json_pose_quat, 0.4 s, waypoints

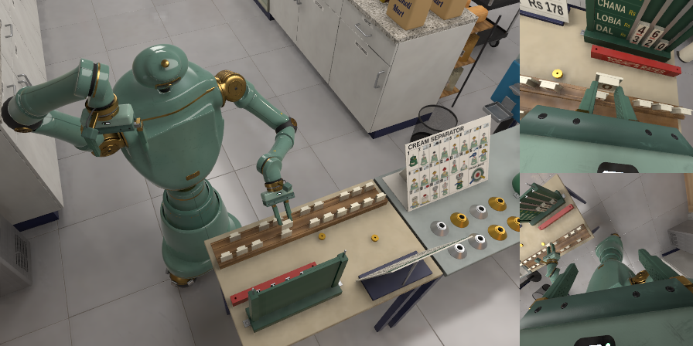R 338 -221 633, 5 -1 -100, -43 -90 -1, 110. L 510 192 140, 70 -13 -70, -17 -98 0, 31. Base. Camera 1067 -273 1364, -51 33 -79, 54 84 0
{"right": {"position": [0.338, -0.221, 0.633], "rotation": [0.002, -0.975, 0.219, -0.027], "gripper": 0.110}, "left": {"position": [0.510, 0.192, 0.140], "rotation": [0.035, 0.920, -0.080, 0.383], "gripper": 0.031}, "base": [0.000, 0.000, 0.000]}

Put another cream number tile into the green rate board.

{"left": {"position": [0.591, 0.098, 0.222], "rotation": [0.033, 0.918, -0.080, 0.387], "gripper": 0.020}}
